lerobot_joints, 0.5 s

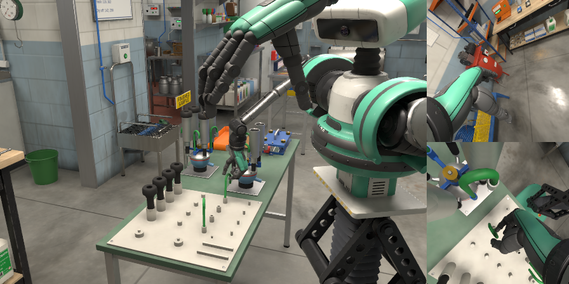R joints 76 102 -114 110 73 -53 -148, 265 -529 120, 58 -24 -78, -75 20 -63, 9, tips 15 30 124, 15 63 126, 6 43 74, -9 41 66, -22 39 59. L joints 16 114 20 89 112 -87 7, 382 458 669, 0 1 -100, -100 0 0, 96, tips 15 12 123, 21 -106 124, 4 -106 125, -13 -107 122, -28 -104 102. Torso joints 386. Base. Camera 486 902 780, -11 -94 -34, -99 11 -1
{"right_j1.pos": 75.5, "right_j2.pos": 102.2, "right_j3.pos": -114.0, "right_j4.pos": 110.3, "right_j5.pos": 72.9, "right_j6.pos": -52.6, "right_j7.pos": -147.5, "right_grip.pos": 9, "right_thumb_x.pos": 15.0, "right_thumb_y.pos": 29.8, "right_thumb_z.pos": 124.1, "right_index_x.pos": 15.5, "right_index_y.pos": 63.4, "right_index_z.pos": 125.5, "right_middle_x.pos": 6.5, "right_middle_y.pos": 43.5, "right_middle_z.pos": 74.1, "right_ring_x.pos": -9.5, "right_ring_y.pos": 40.5, "right_ring_z.pos": 65.6, "right_little_x.pos": -21.6, "right_little_y.pos": 39.2, "right_little_z.pos": 59.0, "left_j1.pos": 15.6, "left_j2.pos": 113.7, "left_j3.pos": 20.1, "left_j4.pos": 88.9, "left_j5.pos": 111.7, "left_j6.pos": -86.7, "left_j7.pos": 6.7, "left_grip.pos": 100, "left_thumb_x.pos": 15.0, "left_thumb_y.pos": 12.0, "left_thumb_z.pos": 123.1, "left_index_x.pos": 21.1, "left_index_y.pos": -105.7, "left_index_z.pos": 124.2, "left_middle_x.pos": 4.0, "left_middle_y.pos": -106.2, "left_middle_z.pos": 125.3, "left_ring_x.pos": -12.6, "left_ring_y.pos": -106.9, "left_ring_z.pos": 121.5, "left_little_x.pos": -28.2, "left_little_y.pos": -104.4, "left_little_z.pos": 102.2, "t1.pos": 386.3, "forward.pos": 0.0, "left.pos": 0.0, "turn_left.pos": 0.0}

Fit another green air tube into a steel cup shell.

{"right_j1.pos": 75.5, "right_j2.pos": 102.2, "right_j3.pos": -114.0, "right_j4.pos": 110.4, "right_j5.pos": 72.9, "right_j6.pos": -52.6, "right_j7.pos": -147.5, "right_grip.pos": 1, "right_thumb_x.pos": 15.0, "right_thumb_y.pos": 34.8, "right_thumb_z.pos": 124.2, "right_index_x.pos": 15.5, "right_index_y.pos": 57.6, "right_index_z.pos": 125.6, "right_middle_x.pos": 6.2, "right_middle_y.pos": 43.4, "right_middle_z.pos": 73.5, "right_ring_x.pos": -9.5, "right_ring_y.pos": 40.6, "right_ring_z.pos": 65.8, "right_little_x.pos": -21.4, "right_little_y.pos": 39.0, "right_little_z.pos": 58.8, "left_j1.pos": 15.6, "left_j2.pos": 113.7, "left_j3.pos": 20.1, "left_j4.pos": 88.9, "left_j5.pos": 111.7, "left_j6.pos": -86.7, "left_j7.pos": 6.7, "left_grip.pos": 100, "left_thumb_x.pos": 15.0, "left_thumb_y.pos": 12.0, "left_thumb_z.pos": 123.1, "left_index_x.pos": 21.1, "left_index_y.pos": -105.7, "left_index_z.pos": 124.2, "left_middle_x.pos": 4.0, "left_middle_y.pos": -106.2, "left_middle_z.pos": 125.3, "left_ring_x.pos": -12.6, "left_ring_y.pos": -106.9, "left_ring_z.pos": 121.5, "left_little_x.pos": -28.2, "left_little_y.pos": -104.4, "left_little_z.pos": 102.2, "t1.pos": 386.4, "forward.pos": 0.0, "left.pos": 0.0, "turn_left.pos": 0.0}
